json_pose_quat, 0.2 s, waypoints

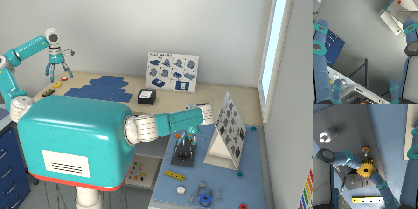R 518 -413 91, -1 0 -100, -88 -48 1, 20, tips 0 -17 110, 85 0 117, 0 16 112, -81 0 119. L 416 308 486, 0 0 -100, 0 -100 0, 126, tips 0 73 123, 73 0 123, 0 -73 123, -73 0 123. Base. Camera -958 -561 1175, 85 20 -49, 23 -97 0
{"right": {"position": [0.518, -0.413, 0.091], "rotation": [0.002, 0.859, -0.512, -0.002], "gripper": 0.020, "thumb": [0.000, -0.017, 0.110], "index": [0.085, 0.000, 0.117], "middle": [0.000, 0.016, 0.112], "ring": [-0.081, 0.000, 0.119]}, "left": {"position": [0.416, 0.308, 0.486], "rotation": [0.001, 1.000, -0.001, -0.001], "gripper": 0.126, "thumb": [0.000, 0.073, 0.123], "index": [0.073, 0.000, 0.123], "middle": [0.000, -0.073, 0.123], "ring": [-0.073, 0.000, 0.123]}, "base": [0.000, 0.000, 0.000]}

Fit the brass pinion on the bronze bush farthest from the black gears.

{"right": {"position": [0.518, -0.413, 0.087], "rotation": [0.002, 0.861, -0.509, -0.002], "gripper": 0.005, "thumb": [0.000, -0.015, 0.109], "middle": [0.000, 0.012, 0.109]}}
